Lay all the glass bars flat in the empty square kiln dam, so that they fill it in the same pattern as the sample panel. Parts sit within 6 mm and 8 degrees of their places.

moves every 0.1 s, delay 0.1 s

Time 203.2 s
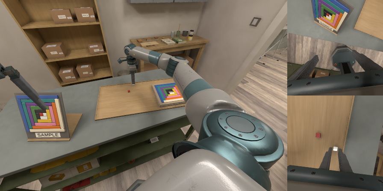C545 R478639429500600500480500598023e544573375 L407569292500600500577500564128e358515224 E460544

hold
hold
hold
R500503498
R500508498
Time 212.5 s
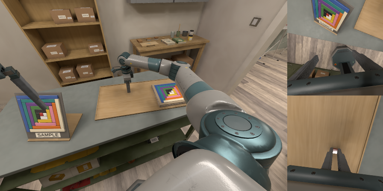C545 R470644408500600500480500598016e549578374 L406569292500600500577500564128e358516224 E460544

R500498499
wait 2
R500484499
R503471499
R517463498
R535465496
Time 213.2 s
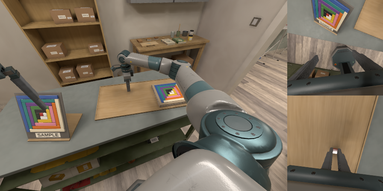C545 R470640408500600500480500598016e549577375 L406569292500600500577500564128e358516224 E460544

R555476494
R569486493
R577494492
R580497492
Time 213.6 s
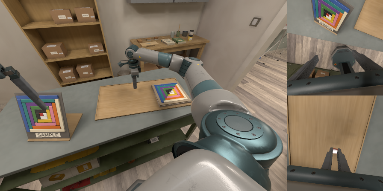C545 R489632407500600501480499598016e567572373 L406569292500600500577500564128e358516224 E460544

R581498492
R582499492
R582499492
R582499492
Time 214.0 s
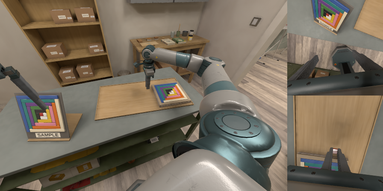C545 R510632405500600500480500598016e584570368 L406569292500600500577500564128e358516224 E460544

R582498492
R581498492
R575498493
R567500493
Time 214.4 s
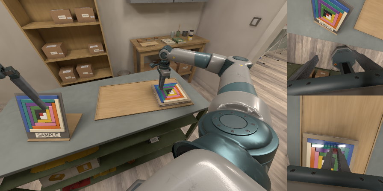C545 R535632404500600500480500598016e604565358 L406569292500600500577500564128e357516224 E460544

R548505495
R530510496
R514510498
hold
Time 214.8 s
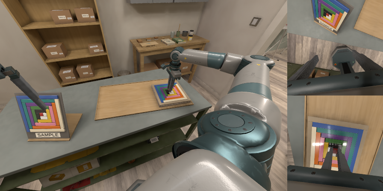C545 R550635403500600500480500598016e616559349 L406569293500600500577500564128e357516224 E460544

hold
hold
hold
R499501498
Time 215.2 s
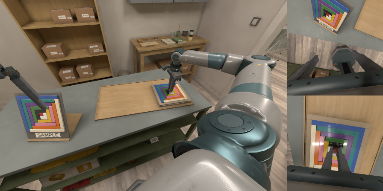C545 R551636403500600500480500598016e616559349 L406569292500600500577500564128e357516224 E460544

R499504498
R498507498
R499508498
R499507498
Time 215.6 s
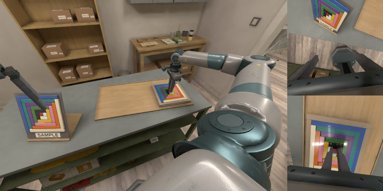C545 R550637402500600500480500598016e616560349 L406569292500600500577500564128e357516224 E460544

R500505498
hold
hold
hold
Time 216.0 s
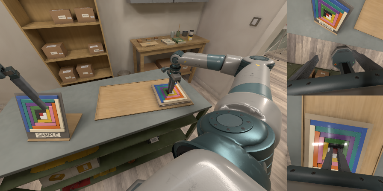C545 R550639402500600500480500598016e616560349 L406569292500600500577500564128e357516224 E460544

R500499499
hold
hold
R500499499500501500510
R500499499500501500506
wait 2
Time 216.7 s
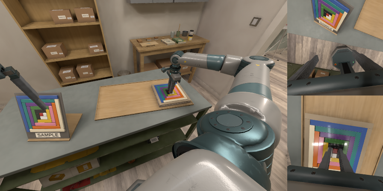C545 R550639402500600500480500598024e616560349 L406569292500600500577500564128e357516224 E460544

hold
hold
R500485498
R500471498501500500518
R501460497
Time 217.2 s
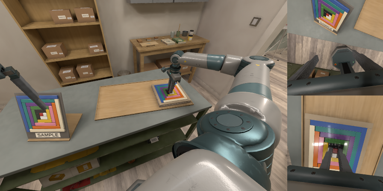C545 R550638402500600500481500598022e616560349 L406569292500600500577500564128e357516224 E460544

R503458496500500500540
R505458495500500500540
R507459494500500500540
R508459493500500500540
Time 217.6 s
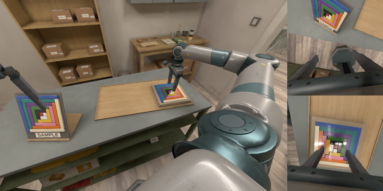C545 R551626402500600500481500598095e617558348 L406569292500600500577500564128e357516224 E460544

R509459492500500500520
R509459491
R509460491
R508471493
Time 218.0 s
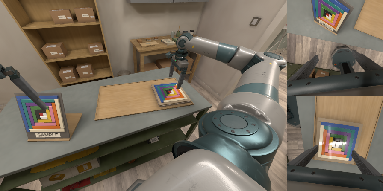C545 R554614400500600500481500598128e619555346 L406569292500600500577500564128e357516224 E460544

hold
R502492497
hold
hold
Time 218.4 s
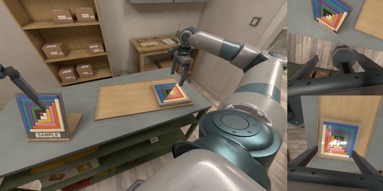C545 R555608399500600500481500598128e620554345 L406569293500600500577500564128e357516224 E460544

hold
hold
hold
hold
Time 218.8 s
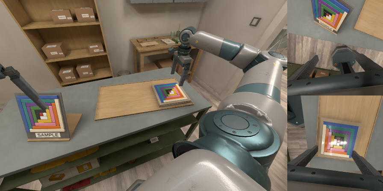C545 R555608399500600500481500598128e620554345 L406569292500600500577500564128e357516224 E460544

hold
hold
hold
hold
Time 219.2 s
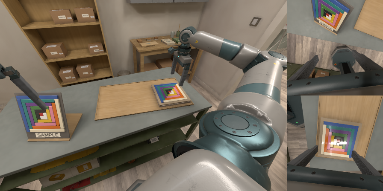C545 R555608399500600500481500598128e620554345 L406569292500600500577500564128e357516224 E460544

done
